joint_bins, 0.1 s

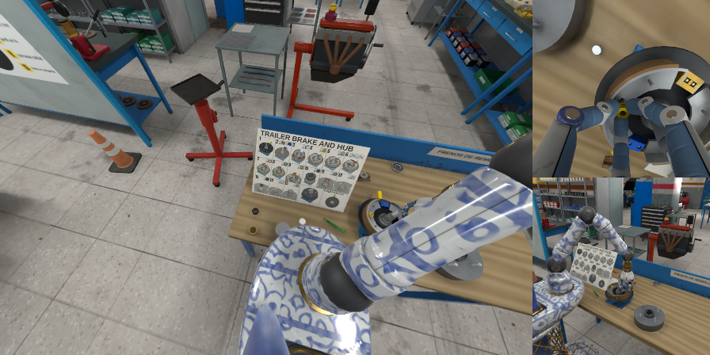R joints 42 30 -7 114 6 36 -142, 348 -308 932, 0 0 -100, 0 100 0, 10, tips 0 -11 146, 12 8 146, -12 7 146. Torso joints 589. Base. Head 14 59. Camera 6 168 1598, 50 13 -85, 25 -97 0

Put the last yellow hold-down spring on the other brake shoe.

128 129 128 129 128 127 128 0 128 128 128 128 128 128 128 128 128 128 128 128 128 128 128
